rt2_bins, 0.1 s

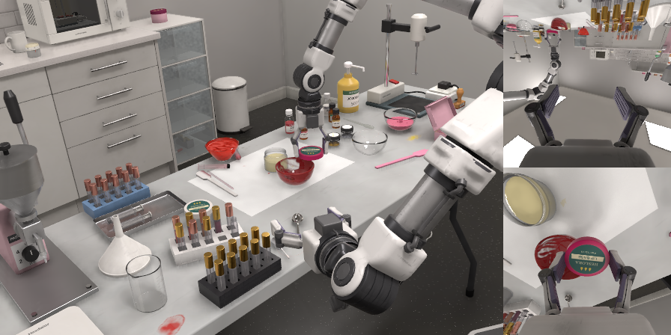R 490 -524 83, 0 -1 -100, -99 13 0, 71. L 687 52 239, 8 -99 -14, 100 8 1, 91. Camera 894 770 717, -16 -88 -45, -97 21 -8

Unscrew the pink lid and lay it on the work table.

0 117 140 128 129 127 101 100 128 128 128 128 128 128 14
